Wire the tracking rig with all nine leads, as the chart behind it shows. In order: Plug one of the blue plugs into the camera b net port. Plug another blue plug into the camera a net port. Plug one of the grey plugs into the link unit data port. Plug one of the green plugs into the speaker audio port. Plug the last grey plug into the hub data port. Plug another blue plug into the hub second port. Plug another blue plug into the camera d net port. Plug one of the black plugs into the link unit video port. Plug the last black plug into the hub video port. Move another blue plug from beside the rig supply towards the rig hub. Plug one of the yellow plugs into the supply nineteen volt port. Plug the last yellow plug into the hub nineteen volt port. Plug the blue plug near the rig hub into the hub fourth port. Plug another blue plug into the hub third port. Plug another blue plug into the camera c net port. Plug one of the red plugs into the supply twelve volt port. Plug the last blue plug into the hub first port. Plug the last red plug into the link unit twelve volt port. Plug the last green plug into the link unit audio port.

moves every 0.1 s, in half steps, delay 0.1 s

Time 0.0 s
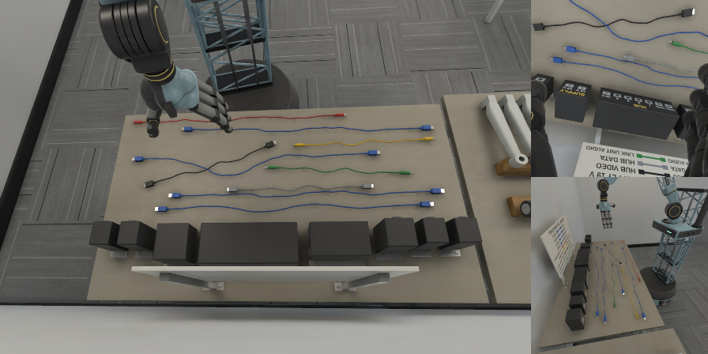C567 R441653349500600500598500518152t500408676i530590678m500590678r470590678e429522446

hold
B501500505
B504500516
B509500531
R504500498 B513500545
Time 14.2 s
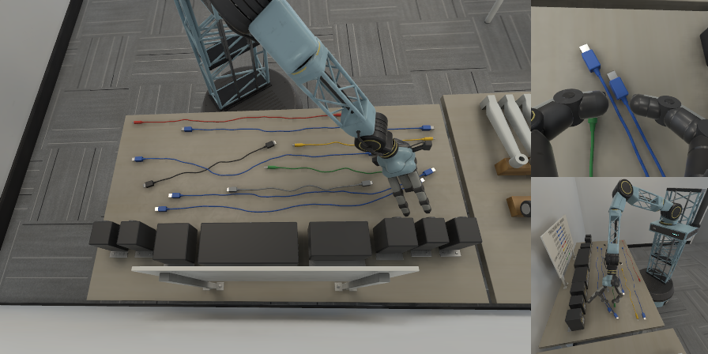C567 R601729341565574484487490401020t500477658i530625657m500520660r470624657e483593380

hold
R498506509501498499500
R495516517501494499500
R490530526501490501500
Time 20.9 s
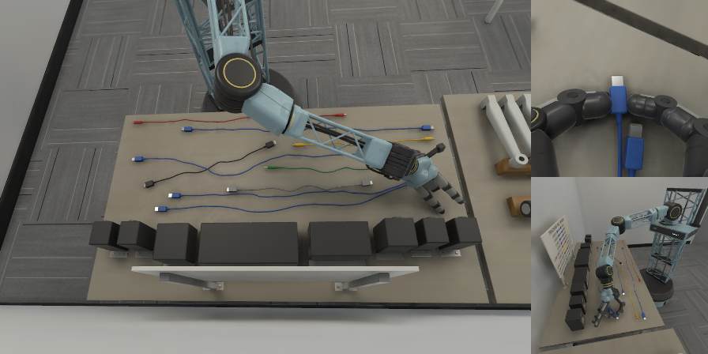C567 R617740347566574515533490406014t500480658i530625657m500517660r470626656e470652376

Rt500513493i500493506m500478487r500490508
Rt500514493i500492506
Ri500492506r500493506
Ri500492506r500493506
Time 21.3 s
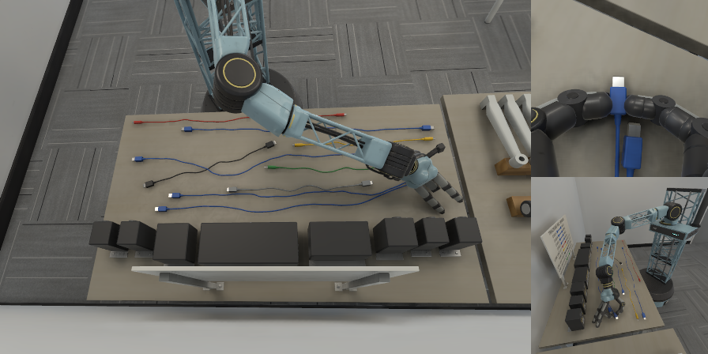C567 R617740347566574514533489406011t500481657i530617664m500515658r470624658e469652375

R500504506t500514492i500492505
Ri500492505m500479488
Ri500492505
Ri500492504
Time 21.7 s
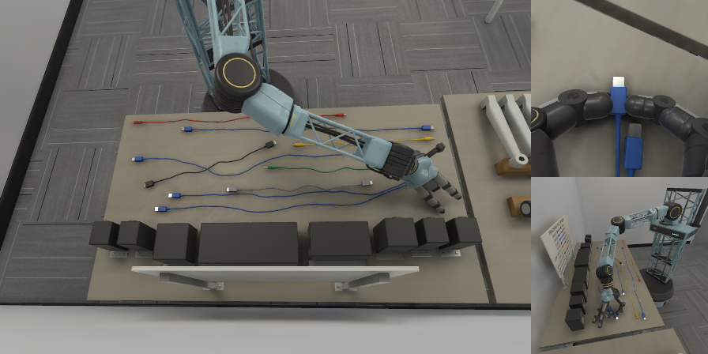C567 R617740347566574514533489406011t500481657i530607670m500515658r470624658e469652375

hold
hold
R506502505504502501500i500496502
R512500511504508501500
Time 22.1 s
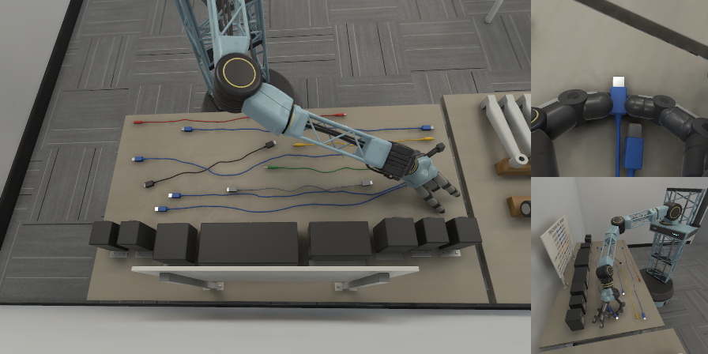C567 R617740347566574514532489406011t500481657i530598675m500515658r470624658e470651375

R524498518504516501500
R531498522503524500500
R534502525503524500500i500499500r500492506e537446498
R528504522503520500500e540450501
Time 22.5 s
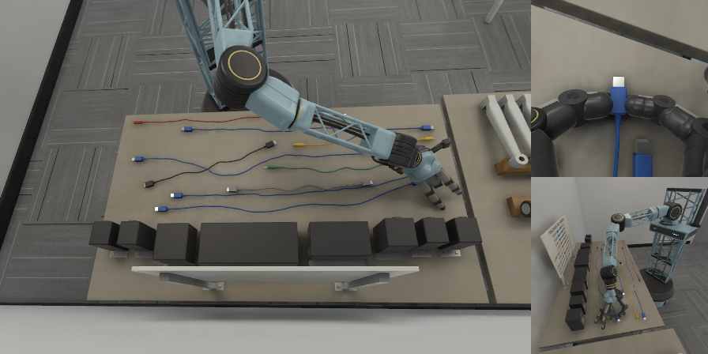C567 R622740350567574506521489403011t500481657i530595676m500515658r470622660e473643375

R519504517503514500500e533460502
R513504512504508501500
Rm500479489r500492506
R502504504t500511494m500484492r500495504
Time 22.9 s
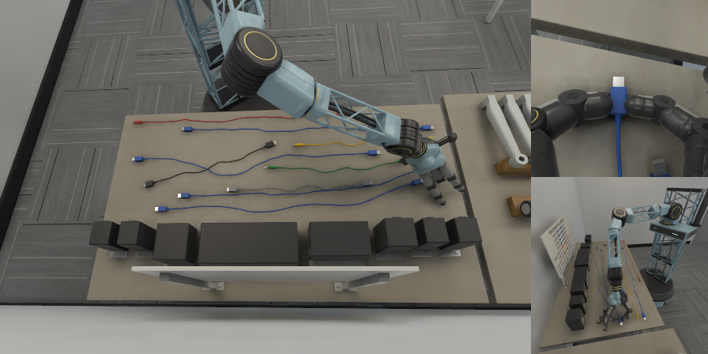C567 R627740353567574499510489401011t500481657i530595676m500515658r470621660e481633375

Rt500504498m500494498r500498502
R502504504t500499500m500499500r500499500
Rm500500499r500499501
Rt500499500m500500499
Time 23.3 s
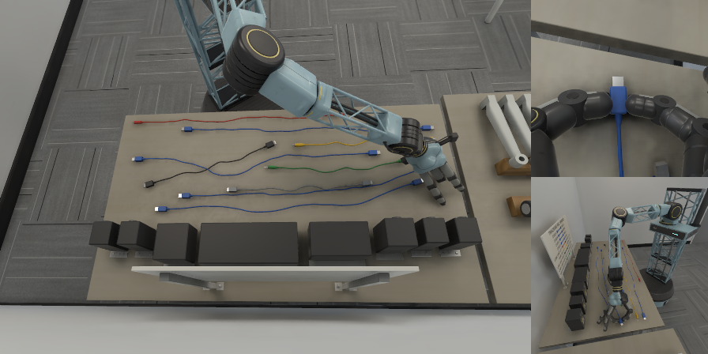C567 R627740353567574499510489401013t500480657i530595676m500516660r470623658e482632375

R497502500t500499500m500500499
Rt500498499m500501499
Rt500498499m500501499
Rt500498499m500501499r500497503
